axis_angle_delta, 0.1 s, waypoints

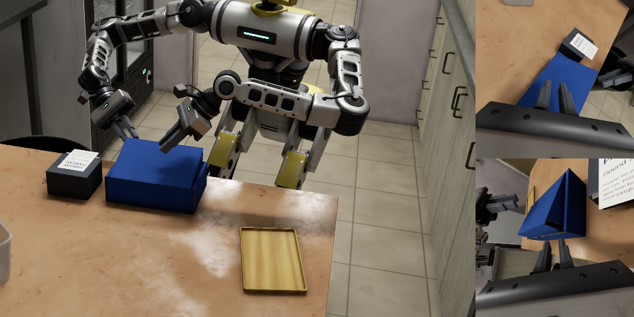R 435 -191 746, 32 81 -49, 44 -59 -68, 16. L 515 -34 806, 38 -55 -74, -77 -64 8, 16. Base. Camera 1663 689 1518, -80 -37 -48, -45 89 6

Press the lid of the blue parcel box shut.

right position: 0.6 -1.8 0.1; rotation: 0.56 0.69 -0.45 11.1
left position: -4.0 -0.8 -1.6; rotation: 0.05 -0.71 -0.70 6.4
base: 0.0 0.0 0.0
